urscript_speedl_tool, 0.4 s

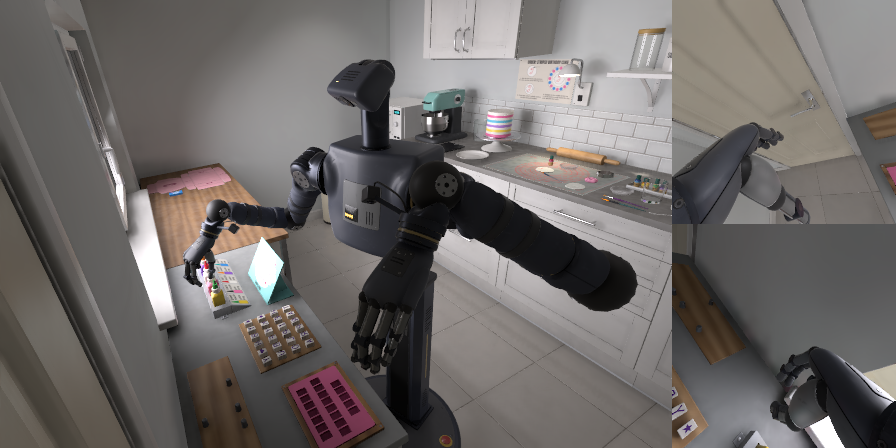R -467 647 1000, -3 100 1, -64 -1 -77, 29, tips 15 25 124, 24 69 125, 7 69 125, -10 40 66, -21 39 59. L 44 386 424, 0 100 0, 67 0 74, 96, tips 15 12 123, 21 -106 124, 4 -106 125, -13 -107 122, -28 -104 102. Base. Camera 860, -3 44 90, 100 7 0

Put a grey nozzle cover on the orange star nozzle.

speedl(in_tool([0.210, 0.108, 0.051, 0.02, 0.01, -0.46]), a=5) # right
rq_move(179) # right
set_thumb([0.000, 0.000, 0.000]) # right
set_index([0.000, 0.000, 0.000]) # right
set_middle([0.000, 0.000, 0.000]) # right
set_ring([0.000, 0.000, 0.000]) # right
set_little([0.000, 0.000, 0.000]) # right
speedl(in_tool([0.000, 0.000, 0.000, 0.00, 0.00, 0.00]), a=5) # left
rq_move(0) # left
set_thumb([0.000, 0.000, 0.000]) # left
set_index([0.000, 0.000, 0.000]) # left
set_middle([0.000, 0.000, 0.000]) # left
set_ring([0.000, 0.000, 0.000]) # left
set_little([0.000, 0.000, 0.000]) # left
set_base([0.000, 0.000, 0.000])
